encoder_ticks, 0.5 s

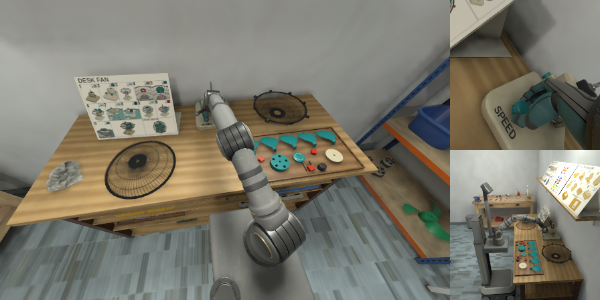R joints -25 51 -22 60 29 36 -17, 671 157 49, 0 0 -100, 97 26 0, 24, tips 13 20 105, 17 57 105, 3 57 105. Torso joints 493. Base. Head -9 53. Camera 13 148 607, 60 -9 -79, -15 -99 0
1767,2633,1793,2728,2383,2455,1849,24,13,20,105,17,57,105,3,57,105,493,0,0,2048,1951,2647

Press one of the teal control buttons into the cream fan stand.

1770,2636,1793,2722,2382,2461,1850,9,14,37,100,17,45,102,3,52,104,492,0,0,2048,1951,2647
